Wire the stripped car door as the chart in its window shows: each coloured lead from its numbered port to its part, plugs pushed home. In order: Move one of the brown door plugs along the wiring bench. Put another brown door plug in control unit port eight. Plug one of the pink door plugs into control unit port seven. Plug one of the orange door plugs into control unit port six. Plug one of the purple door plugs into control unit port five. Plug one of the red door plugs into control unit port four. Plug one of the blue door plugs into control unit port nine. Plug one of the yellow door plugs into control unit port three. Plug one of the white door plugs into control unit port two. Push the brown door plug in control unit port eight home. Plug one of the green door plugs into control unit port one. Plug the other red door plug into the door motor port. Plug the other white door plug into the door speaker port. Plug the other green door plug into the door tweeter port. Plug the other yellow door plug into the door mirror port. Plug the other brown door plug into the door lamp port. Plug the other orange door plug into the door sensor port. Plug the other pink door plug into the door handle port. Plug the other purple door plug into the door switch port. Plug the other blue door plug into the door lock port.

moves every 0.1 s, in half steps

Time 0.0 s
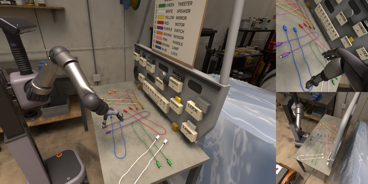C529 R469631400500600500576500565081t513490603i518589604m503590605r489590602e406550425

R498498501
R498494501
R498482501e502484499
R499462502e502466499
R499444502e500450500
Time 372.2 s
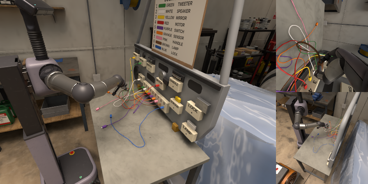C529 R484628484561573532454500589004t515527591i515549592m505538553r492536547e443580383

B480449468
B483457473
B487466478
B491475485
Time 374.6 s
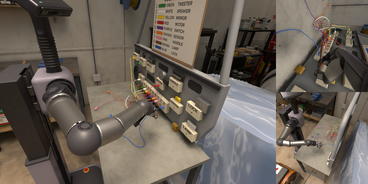C529 R529627413566573517474500597004t516527591i515549592m505538553r492536547e466580323

R521516486489496499500t501522486i505478482
R543534474481492497500
R561548463471488493500
R577562453464486491500
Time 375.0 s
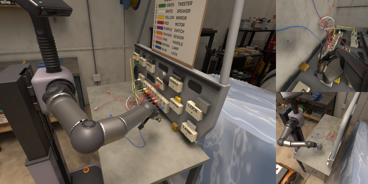C529 R535632409567573513471510595004t515527591i515549593m505538553r492536547e469579326

R587568446460484490500
R589572445460484490500
R589568452462486489500
R584558465470488489500
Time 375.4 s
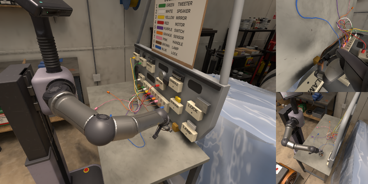C529 R549644400570571503464532588004t515527591i515549593m505538553r492536547e476580333

R578546482477492492500
R568532499486494493500
R559522511
R543514515
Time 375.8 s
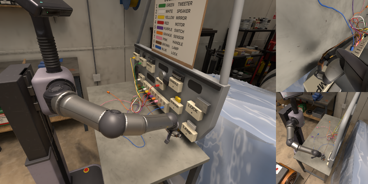C529 R562651398573569499461542582004t515527591i515549593m505538553r492536547e483582343

R530508513
R517504508
hold
hold
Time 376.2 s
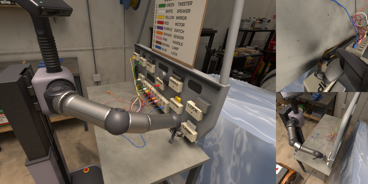C529 R566652399573568499462542582004t515527591i515549593m505538553r492536547e485584347

hold
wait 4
R500496500501498498500
R504496501502494493500
R509496502504492493500
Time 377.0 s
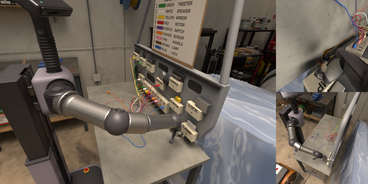C529 R567652400574567501461542582004t515527591i515549593m505538553r492536547e485584347

R509496502502492491500
R509498502
R507498504
R508498506502498499500
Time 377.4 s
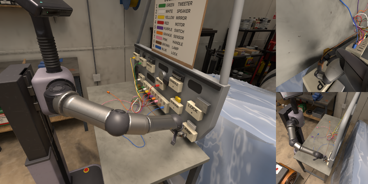C529 R569652400576565503460543581004t515527591i515549593m505538553r492536547e485586348

R510498506
R507498504
R507498502
hold
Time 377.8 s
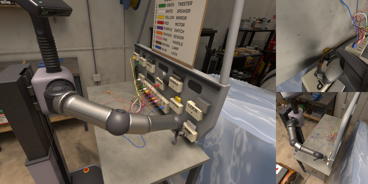C529 R569652401576565504459542581004t515527591i515549592m505538553r492536547e486586349

Rt501521486i505477481
hold
hold
R509498502
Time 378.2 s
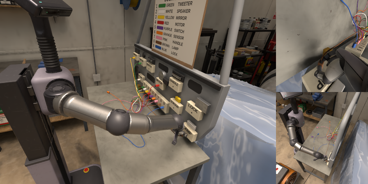C529 R569652401576565504459542581004t515527591i516549592m505538553r492536547e486586349

R514498505
R520498505
R522500506
R527500507
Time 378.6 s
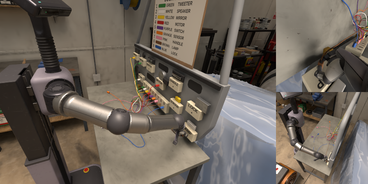C529 R571652401576565504459542581004t515527590i516549592m505538553r492536547e487587351

R529500509
hold
Rt503522486i505478483
hold
hold
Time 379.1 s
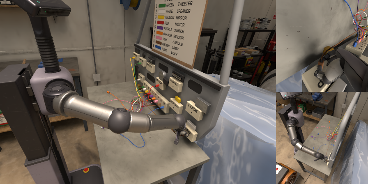C529 R572652401576565504459542581004t516528589i516550592m505538553r492536547e488588353

hold
hold
R509498502t500511495i502487493
R499496502t499500500i500499500
